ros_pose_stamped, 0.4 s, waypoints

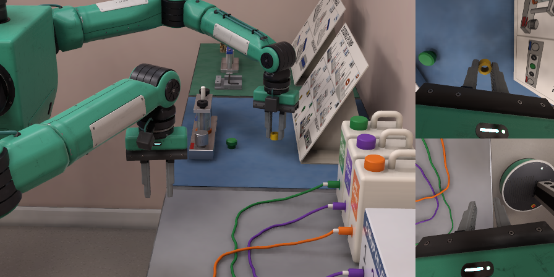R 449 -318 156, 0 1 -100, -100 -9 0, 31. L 698 202 52, 0 0 -100, 94 -35 0, 22. Base. Camera 589 -1461 760, -4 92 -40, 100 4 0
right_pose: {position: {x: 0.4491, y: -0.3177, z: 0.1557}, orientation: {x: -0.738, y: 0.675, z: 0.004, w: 0.005}}
right_gripper: {position: 0.0307}
left_pose: {position: {x: 0.6985, y: 0.2019, z: 0.0523}, orientation: {x: 0.822, y: 0.570, z: 0.001, w: 0.002}}
left_gripper: {position: 0.0224}
base: {forward: 0.0000, left: 0.0000, turn_left: 0.000}

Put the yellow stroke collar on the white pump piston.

right_pose: {position: {x: 0.4487, y: -0.3171, z: 0.1564}, orientation: {x: -0.738, y: 0.675, z: 0.004, w: 0.005}}
left_pose: {position: {x: 0.5866, y: 0.2380, z: 0.1661}, orientation: {x: 0.836, y: 0.548, z: -0.001, w: 0.001}}
left_gripper: {position: 0.0112}
